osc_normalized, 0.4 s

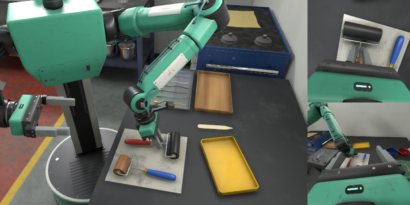R 544 -40 283, 25 95 -16, 97 -24 8, 110. L 517 235 28, 20 31 -93, 87 -50 1, 22. Camera 1061 -14 723, -71 29 -64, 38 92 0

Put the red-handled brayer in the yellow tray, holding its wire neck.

[0.000, 0.000, 0.000, 0.000, 0.000, 0.000, -1.00, 0.001, 0.004, -0.014, 0.000, 0.000, 0.000, 0.61]
